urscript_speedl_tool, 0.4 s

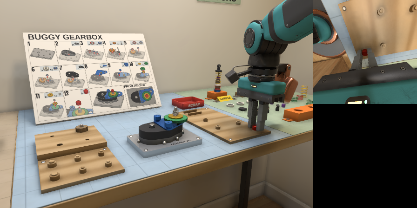R 266 221 614, 0 100 0, -46 0 89, 17. Camera 1044, 0 26 97, 100 0 0

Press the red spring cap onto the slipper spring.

speedl(in_tool([0.073, 0.019, -0.073, 0.00, 0.00, 0.00]), a=5)
rq_move(254)
